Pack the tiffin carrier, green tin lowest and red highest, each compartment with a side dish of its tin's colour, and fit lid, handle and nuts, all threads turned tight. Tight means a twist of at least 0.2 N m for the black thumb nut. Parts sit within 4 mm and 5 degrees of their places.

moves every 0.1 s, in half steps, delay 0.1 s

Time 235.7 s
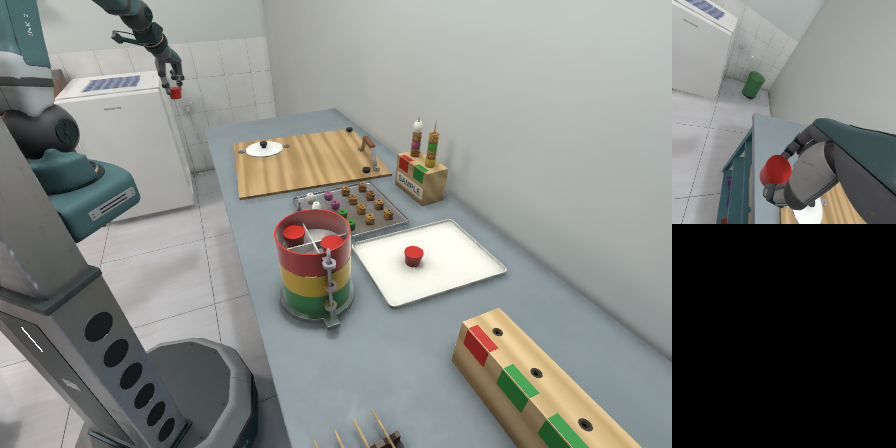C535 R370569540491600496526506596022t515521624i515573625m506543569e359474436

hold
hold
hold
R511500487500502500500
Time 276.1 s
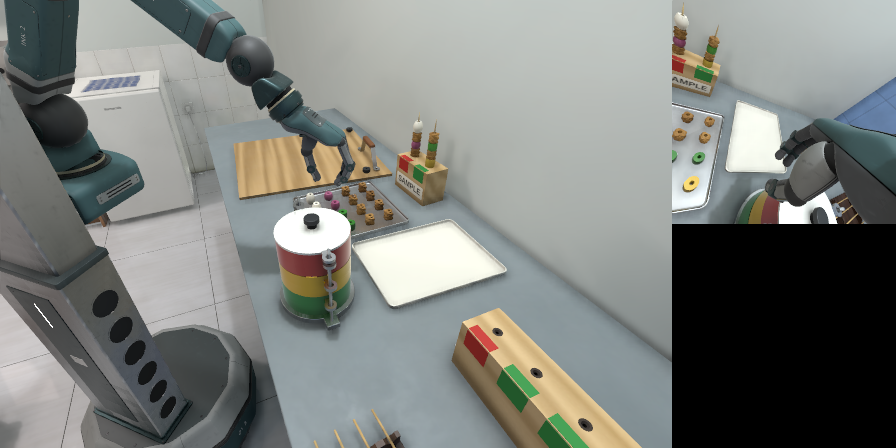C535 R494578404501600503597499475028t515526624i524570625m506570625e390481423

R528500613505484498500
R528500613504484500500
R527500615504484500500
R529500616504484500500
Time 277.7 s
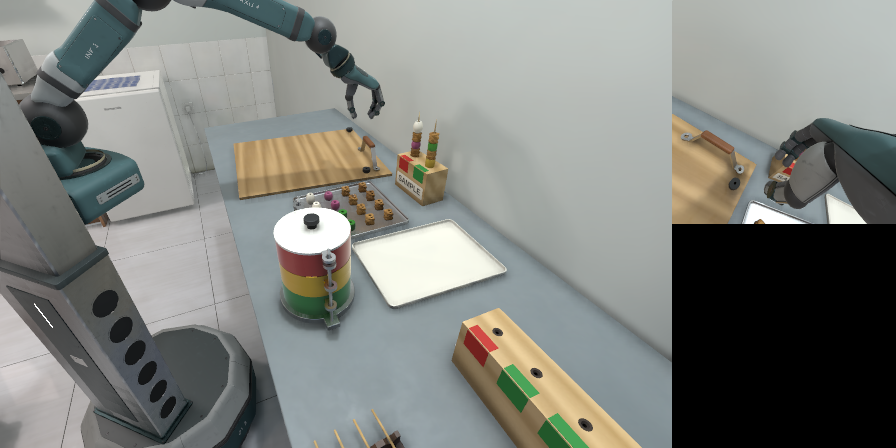C535 R518578496498599513599500516031t515524624i524570625m506570625e411500453

R523532603504492501500
R522550594504494501500
R518572577504494500500
R514586559
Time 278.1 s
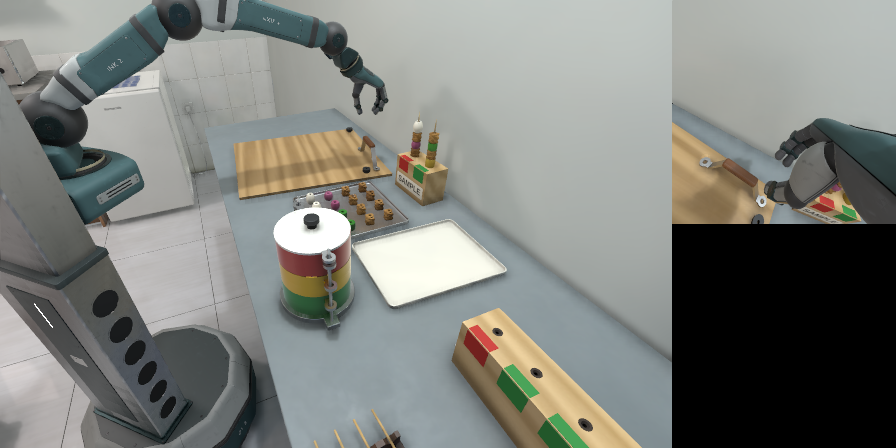C535 R523584517496599515597501522031t515524624i524570625m506570625e419516463

R508586535503498499500
R504576518
R502554507
R499534502
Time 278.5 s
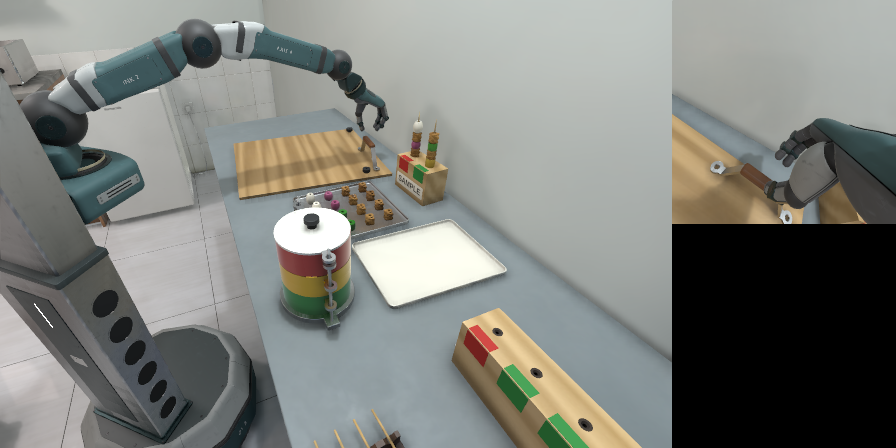C535 R525601526496599516597500524031t515524624i524570625m506570625e423529468

R500514500
R500504500
hold
hold
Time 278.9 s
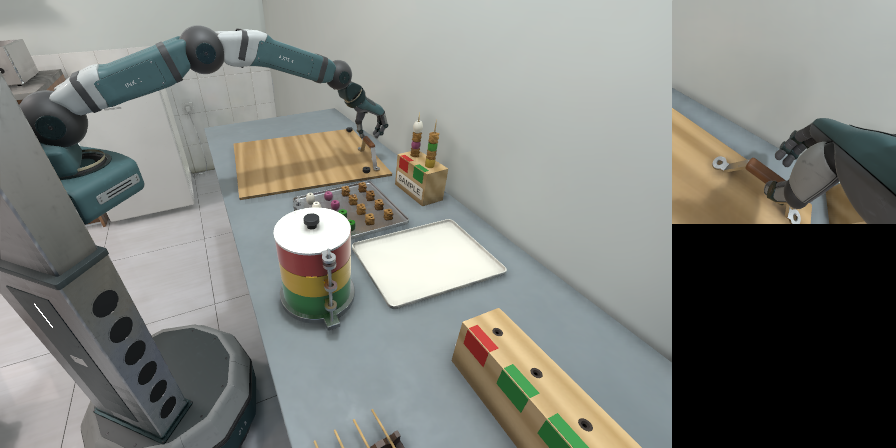C535 R525606526496599517597500524031t515524624i524570625m506570625e424532469

R500506500
R498514499
R498520499
R500522500
R500520500
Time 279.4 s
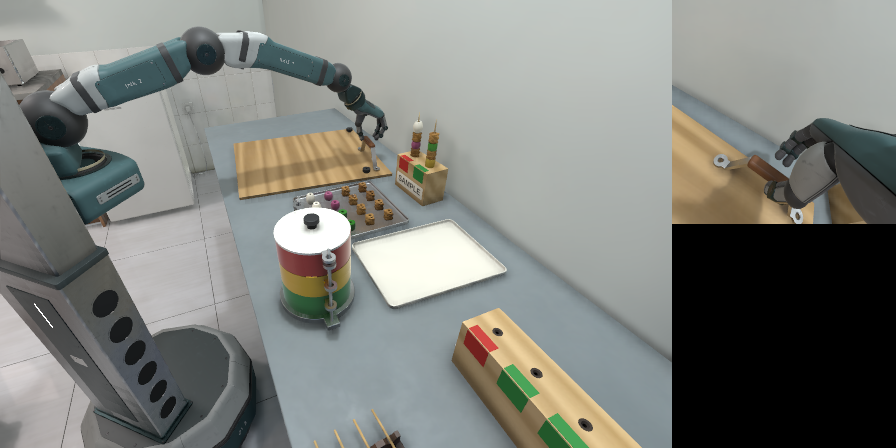C535 R525608526496599517597500524031t515524624i524570625m506570625e424532469

R500516500
R500510500
hold
hold
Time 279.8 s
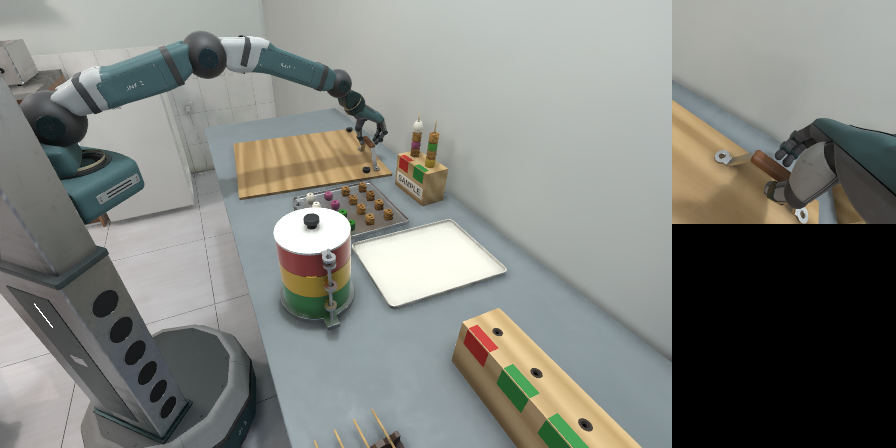C535 R525612526496599517597500524031t515524624i524570625m506570625e424534469

Rt500504500i500496500m500496500
hold
Ri500496500m500496500
Rt500503500i500496500m500496500
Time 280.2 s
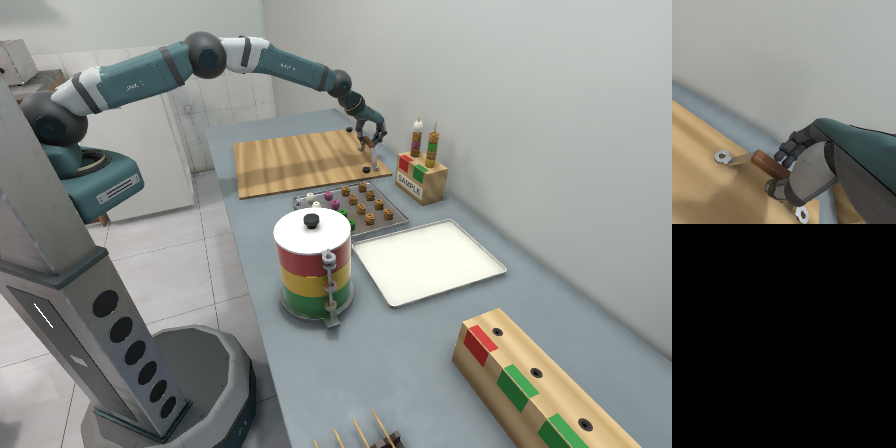C535 R525612526496599517597500524025t515527624i524567625m506567625e425535469

Rt500503500i500496500m500496500
Ri500496500m500496500
Rt500503500i500495500m500496500
Rt500503500i500495500m500496500
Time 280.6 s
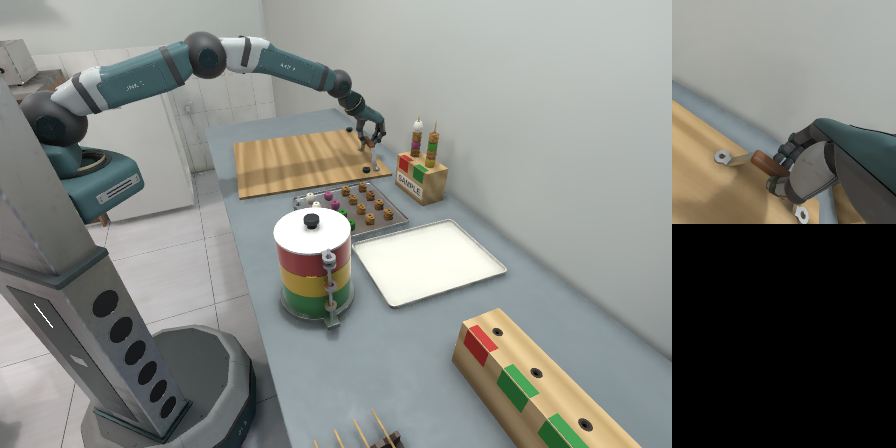C535 R525612526496599517597500524017t516530624i524562625m506562625e425534469

Rt500499500i500497500m500496500
Rt500503499i500499499m500499499
Rt501510497i499497498m500498498
Rt501516496i499495498m500496498
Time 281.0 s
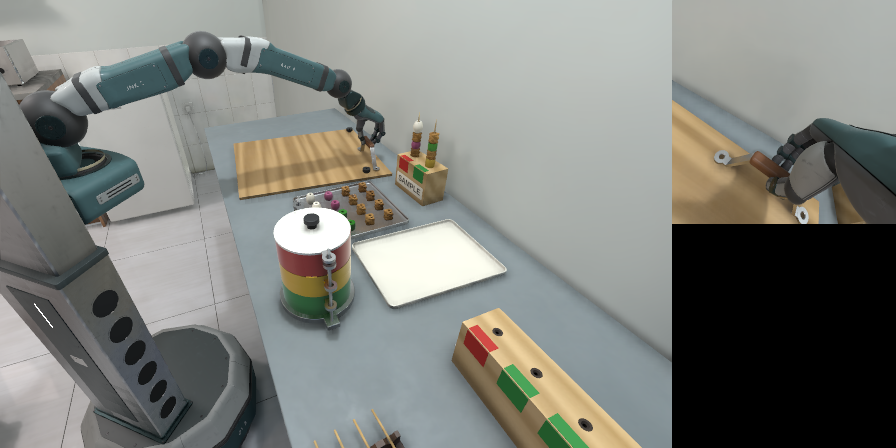C535 R525612526496599517597500524015t515529624i524560625m506560625e425534469

Rt501515496i499493498m499494498
hold
Ri499492497m499493497
Rm500493497
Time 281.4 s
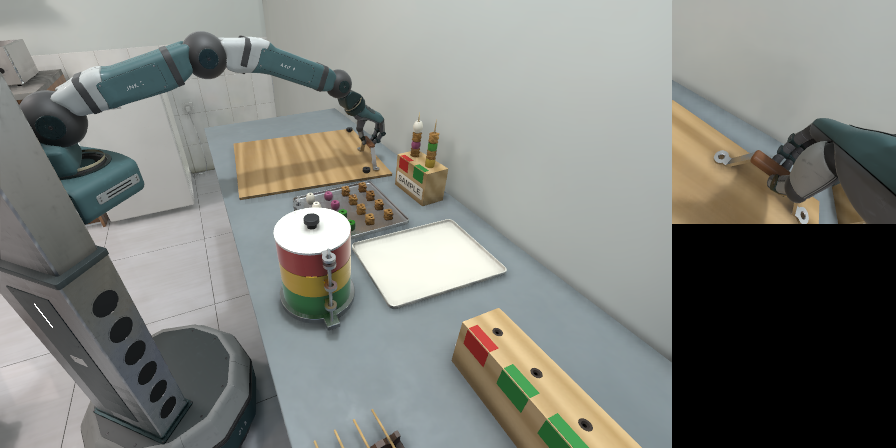C535 R525612526496599517597500524013t516532624i524560625m506560625e425534469

hold
R498496499
R498482499
R498464499
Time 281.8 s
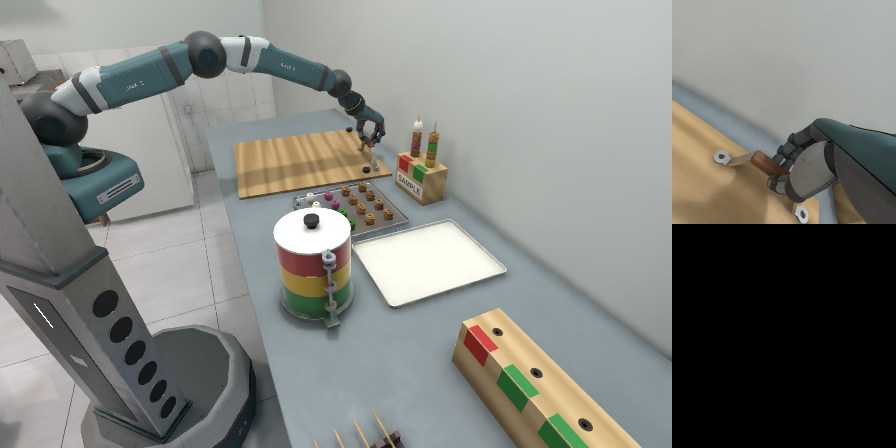C535 R525611526496599516597500524013t516532624i524560625m506560625e424534469

R498434499
R497408497
R496392494
R494390487
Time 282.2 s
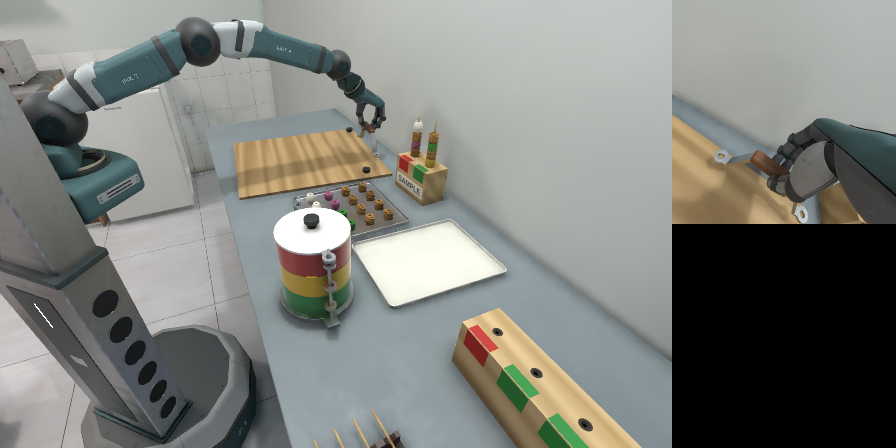C535 R524596526496599517597500524013t516532624i524560625m506560625e423527468

R492392476500502500500
R490398464500504500500
R486406448499506502500
R484414434499506502500
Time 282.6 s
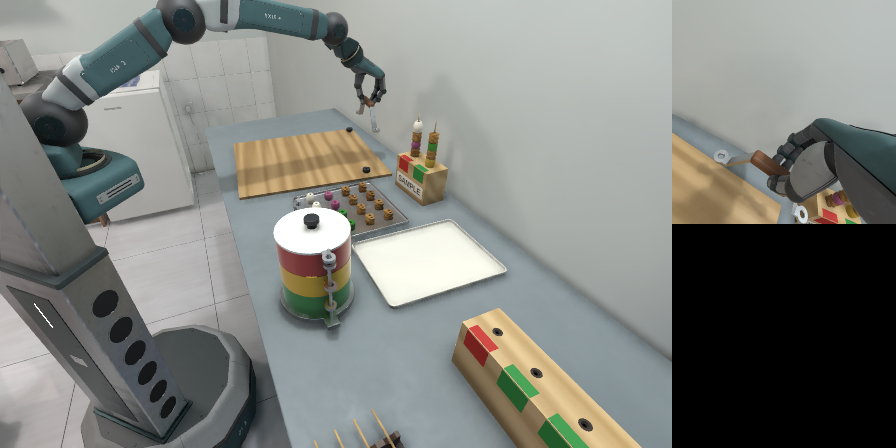C535 R523574520497599517598499522013t516532624i524560625m506560625e418515464

R482430418498508499500
R481444409498510499500
R480460400499512502500
R479474396499514502500
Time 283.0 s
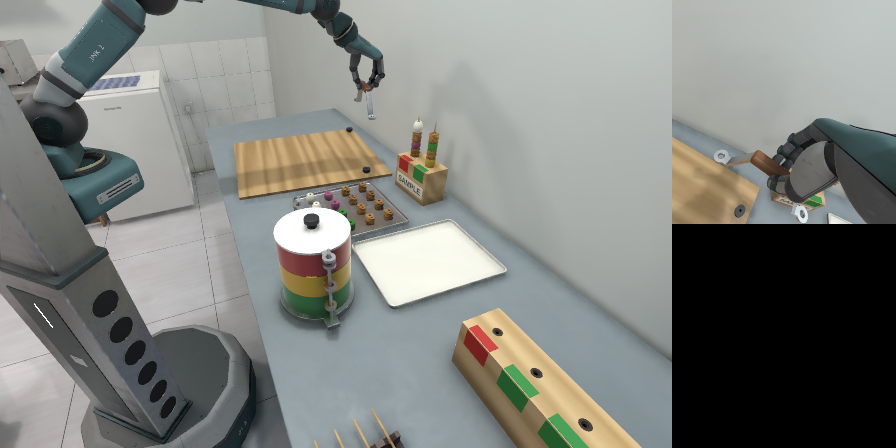C535 R519561503498599516599499516013t516532624i524560625m506560625e411501456

R479486392498514499500
R480494390498514499500
R480498390497514501500
R480500388497516501500
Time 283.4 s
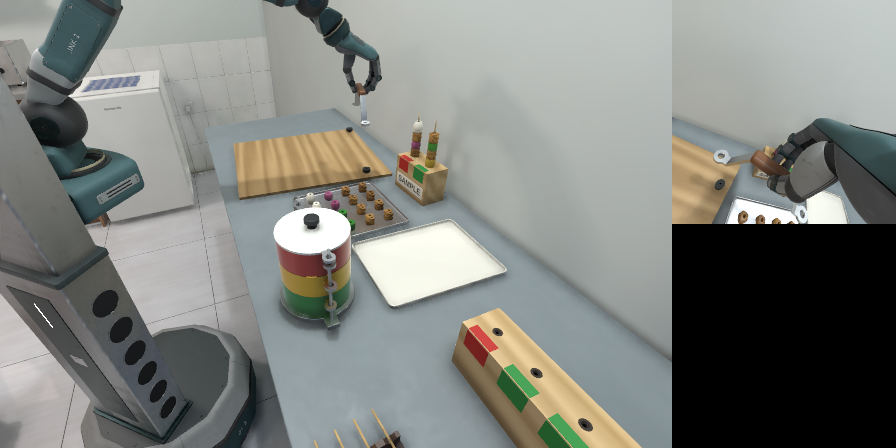C535 R514558481500599516600499505013t515532624i524560625m506560625e403490446

R480500388497516501500
R478498387497518501500
R480498390498518499500
R480500388498518499500
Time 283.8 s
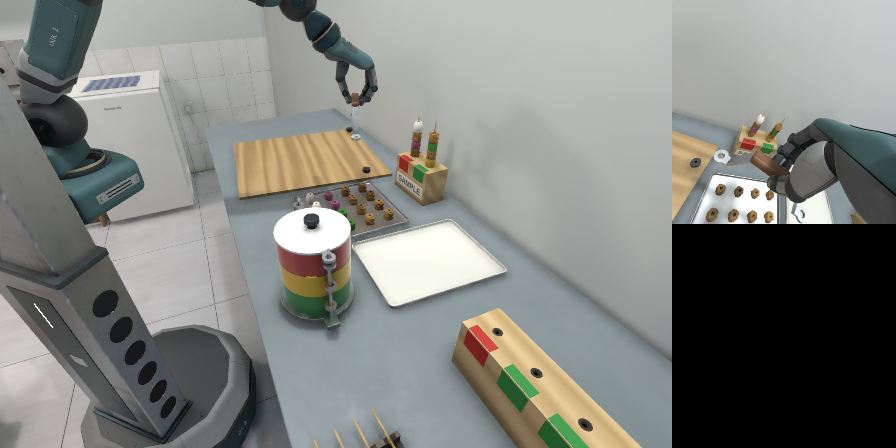C535 R510558458502599515600499493013t515532624i524560625m506560625e396485439

R478500387497518501500
R478500387497518501500
R480500390497518501500
R480498390499520502500
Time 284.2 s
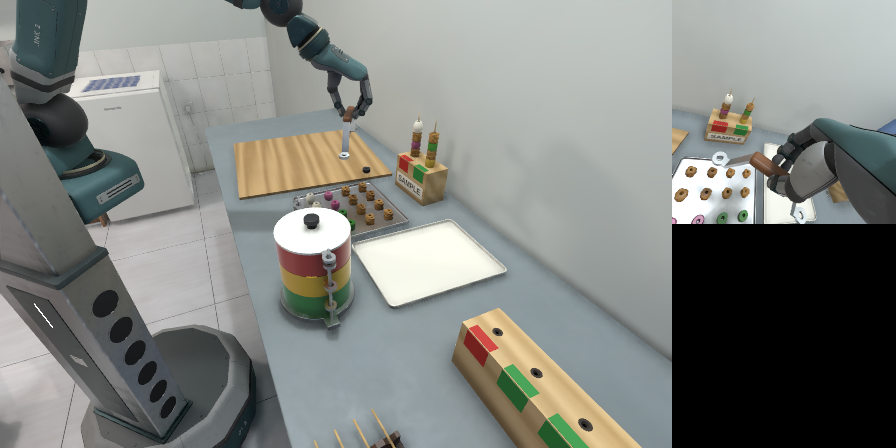C535 R505558436504599514598499481013t515532624i524559625m506560625e391481432

R478498387499520502500
R478500387498520499500
R478500387498518499500t502514495i498493498
R479500392497518501500
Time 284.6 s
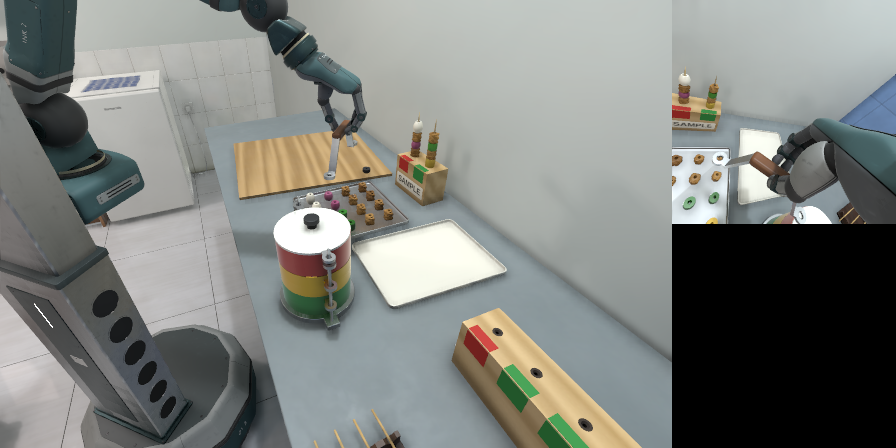C535 R501558413505599513594499467013t515532624i524559625m506560625e387480427

R481500403497516501500
R485500422498514499500
R489500445500510500500
R492500465499506502500
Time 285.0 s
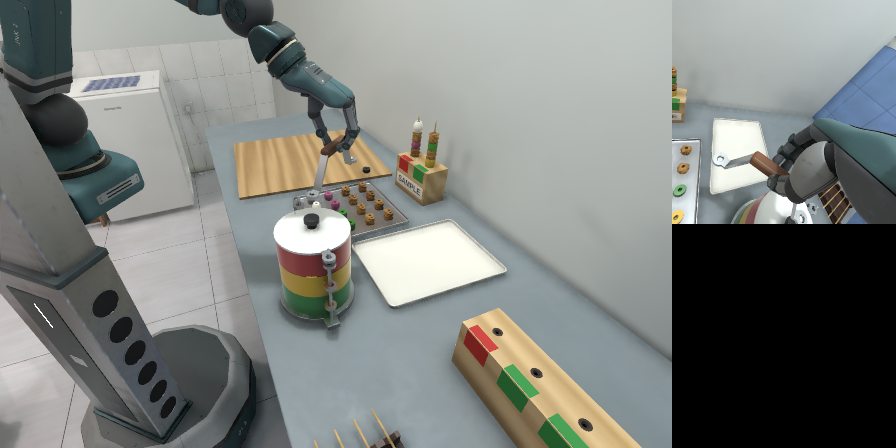C535 R498558395507599511590499457013t516532624i523560625m506560625e386480422

R496498482
R498498493
hold
hold
hold
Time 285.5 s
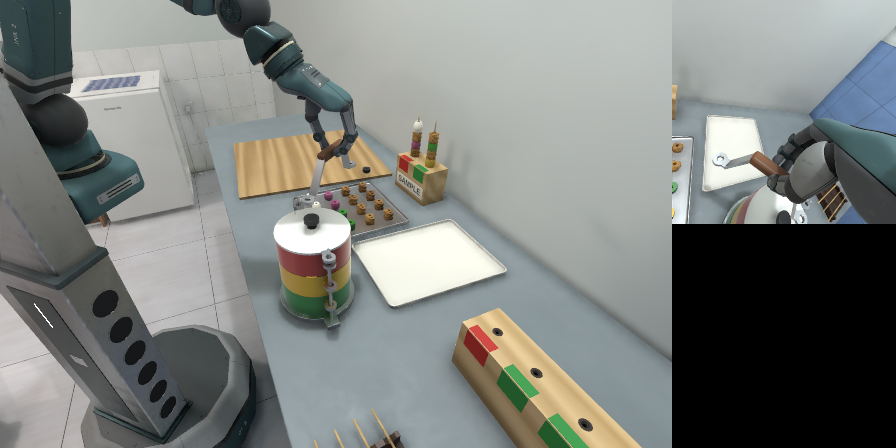C535 R497558392506599511589500455013t516532624i523560625m506560625e386480421

B494500507
B484500518
B471499532
B460498544
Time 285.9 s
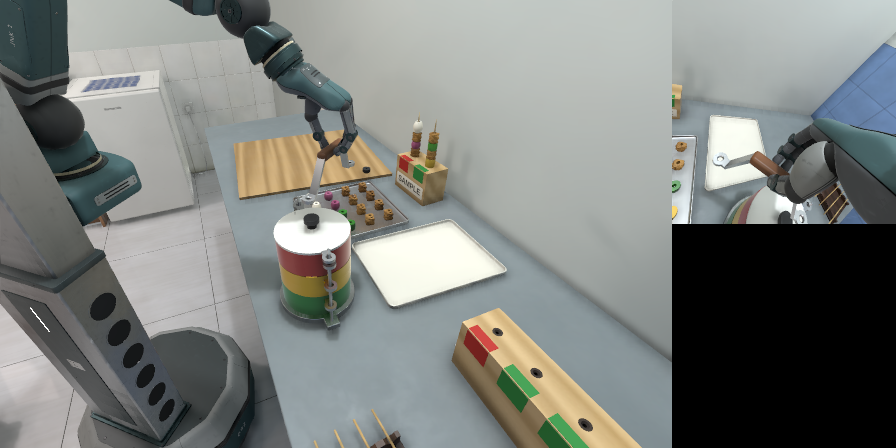C535 R496558393505599511591500458013t516532624i523560625m506560625e385480419

R500500500 B451498555
B443497563
R500500500 B437496570
R500498500 B433495575
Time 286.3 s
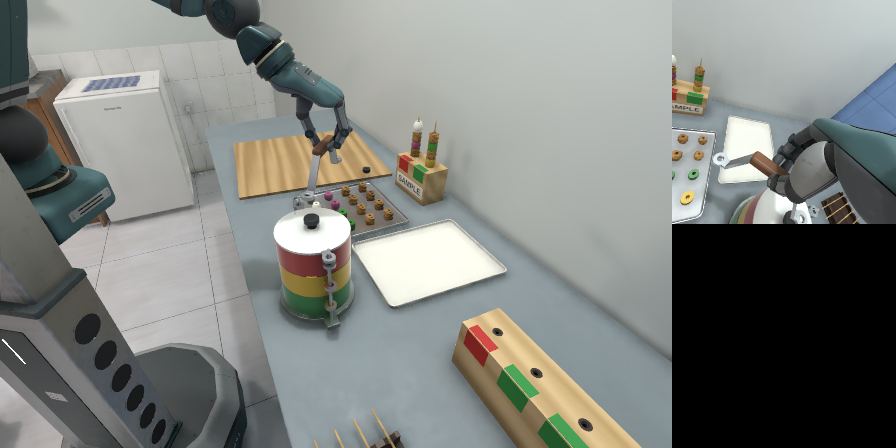C535 R493558398503599512596500474013t516532624i523560625m506560625e379480407

B431495575
R501500503 B432495574
B435496571
B441496565
